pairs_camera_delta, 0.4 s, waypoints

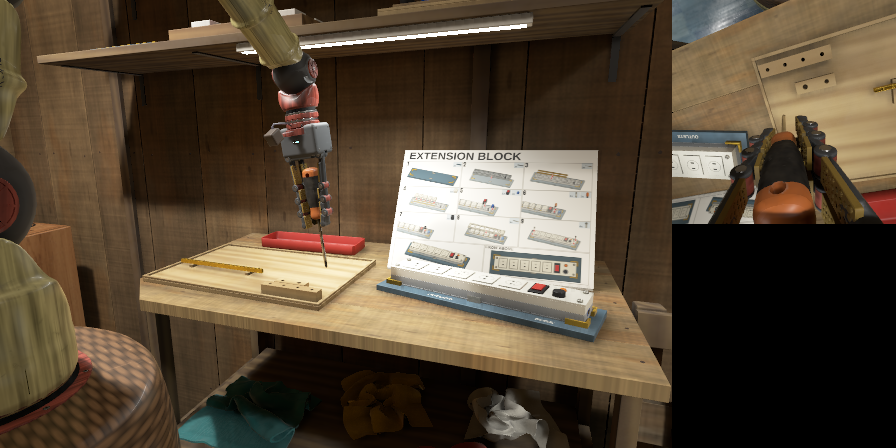R -36 -15 905, 15 97 18, -78 0 63, 27. Base. Camera 1130, -2 -98 -21

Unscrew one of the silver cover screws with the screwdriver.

position x=+43 y=-4 z=-4 rotation rx=+7.0 ry=+46.3 rz=+10.8 grip=-27 | base forward=+0 left=+0 turn_left=+0.0
